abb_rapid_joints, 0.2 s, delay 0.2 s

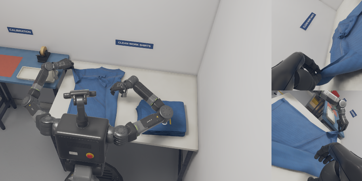R joints 93 53 -68 112 100 -68 -24, 469 -130 931, 14 0 -99, 18 98 3, 50, tips 15 15 124, 21 79 125, 4 80 125, -13 80 122, -28 82 109. L joints 72 46 -42 66 100 -51 -67, 710 298 902, 55 -15 -82, -41 81 -42, 0, tips 17 -47 121, 21 -59 126, 4 -54 124, -12 -51 122, -28 -53 109. Torso joints 182. Base. Camera -762 -369 2444, 65 6 -76, 13 -99 4
T_ROB_R: MoveAbsJ [92.7,53.0,-68.0,112.4,99.7,-68.2,-23.6], vmax, fine, tool0;
T_ROB_R: g_MoveTo 49.8;
T_ROB_R: Set_thumb [14.8,14.6,124.3];
T_ROB_R: Set_index [21.1,79.1,125.4];
T_ROB_R: Set_middle [3.7,79.7,125.4];
T_ROB_R: Set_ring [-12.8,79.8,121.7];
T_ROB_R: Set_little [-27.5,82.1,109.4];
T_ROB_L: MoveAbsJ [71.9,45.6,-42.4,66.5,100.4,-50.6,-67.1], vmax, fine, tool0;
T_ROB_L: g_MoveTo 0.0;
T_ROB_L: Set_thumb [16.8,-47.1,121.3];
T_ROB_L: Set_index [21.0,-59.3,125.9];
T_ROB_L: Set_middle [4.0,-54.1,123.8];
T_ROB_L: Set_ring [-12.4,-50.8,121.8];
T_ROB_L: Set_little [-27.8,-52.9,109.5];
Set_torso [182.2];
Set_base [0.0,0.0,0.0];

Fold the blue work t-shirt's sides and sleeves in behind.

T_ROB_R: MoveAbsJ [88.2,52.8,-70.2,111.1,97.7,-65.1,-25.9], vmax, fine, tool0;
T_ROB_R: g_MoveTo 50.1;
T_ROB_R: Set_thumb [14.9,15.2,124.3];
T_ROB_R: Set_index [21.1,79.8,125.4];
T_ROB_R: Set_ring [-12.8,79.0,121.7];
T_ROB_R: Set_little [-27.5,82.3,109.4];
T_ROB_L: MoveAbsJ [68.4,43.1,-42.3,62.1,101.7,-49.4,-72.1], vmax, fine, tool0;
T_ROB_L: Set_thumb [18.2,-68.0,110.3];
T_ROB_L: Set_index [19.9,-40.3,117.9];
T_ROB_L: Set_middle [4.4,-48.6,121.1];
T_ROB_L: Set_ring [-12.4,-50.7,121.8];
T_ROB_L: Set_little [-27.7,-52.8,109.5];
Set_torso [206.8];
Set_base [0.1,0.0,0.0];
